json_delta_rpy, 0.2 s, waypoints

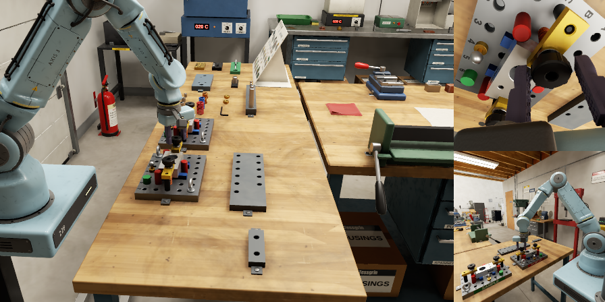R 406 248 93, 0 0 -100, 72 70 -1, 41. Base. Camera 617 -812 600, -4 89 -45, 100 5 2

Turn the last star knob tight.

{"arm": {"position": {"x": 8.6, "y": -2.8, "z": -1.0}, "rotation": {"roll": 0.4, "pitch": 0.3, "yaw": 27.0}}, "base": {"forward": 0.0, "left": -0.1, "turn_left": 0.0}}
